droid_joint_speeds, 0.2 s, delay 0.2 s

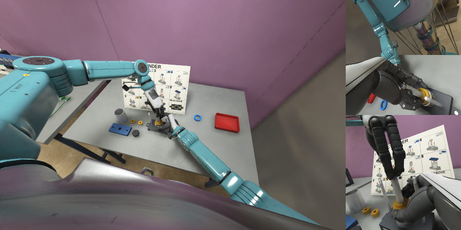R joints 21 -1 -55 70 12 -9 64, 425 182 75, 2 87 -50, 98 9 19, 33, tips 16 21 125, 21 65 125, 4 74 126. L joints 82 41 -100 81 124 -71 -95, 427 185 153, 0 0 -100, 54 84 0, 8, tips 15 -34 124, 23 -56 125, 6 -56 125. Torso joints 436. Base. Head 14 54. Camera 103 18 633, 57 14 -81, 25 -97 0

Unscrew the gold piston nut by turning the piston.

[0.00, 0.00, 0.00, 0.00, -0.01, 0.00, 0.00, 0.79, -0.001, 0.022, 0.000, 0.000, -0.015, 0.000, -0.001, -0.005, 0.002, 0.04, -0.54, -0.08, -0.32, -0.47, -0.84, -1.36, 1.00, 0.000, 0.000, 0.000, 0.000, 0.000, 0.000, 0.000, 0.000, 0.000, 0.000, 0.000, 0.000, 0.00, 0.00, 0.00]
